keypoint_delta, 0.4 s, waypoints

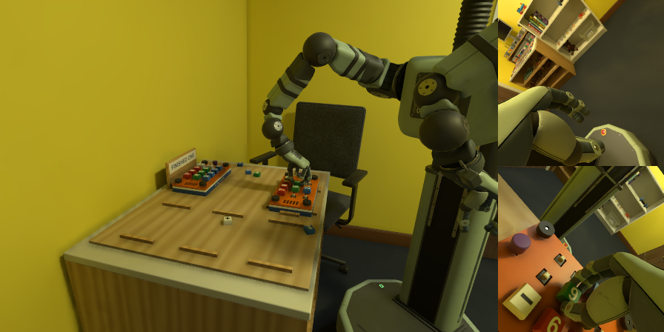R 166 374 897, -4 100 4, 95 5 -30, 19, tips 12 23 104, 20 54 105, 5 54 105, -8 36 47. L 422 282 458, -1 100 0, -100 -1 3, 35, tips 12 -15 104, 20 -63 105, 6 -63 105, -9 -34 56. Base. Camera 433, 0 33 94, 100 0 0

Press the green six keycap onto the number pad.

R502514499510499498482499507t503528489i498487495m500487494r500499501 L500500500495500500504500500t500500500i500500500m500500500r500500500 B500500500
